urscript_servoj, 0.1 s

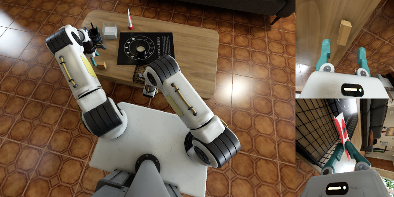R joints -49 71 -1 100 50 -59 -96, 468 85 88, 91 2 -42, 42 1 91, 1. L joints 46 68 14 67 -18 47 -108, 465 492 106, -1 0 -100, -98 -18 1, 68. Torso joints 391. Camera -3 16 847, 35 9 -93, 24 -97 0
servoj([-0.8586, 1.2441, -0.0202, 1.7512, 0.8810, -1.0236, -1.6804]) # right
rq_move(250) # right
servoj([0.8032, 1.1883, 0.2435, 1.1717, -0.3169, 0.8189, -1.8801]) # left
rq_move(14) # left
set_torso([0.391])

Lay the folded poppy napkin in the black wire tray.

servoj([-0.8786, 1.2666, 0.0098, 1.6064, 0.9721, -0.9378, -1.8237]) # right
rq_move(255) # right
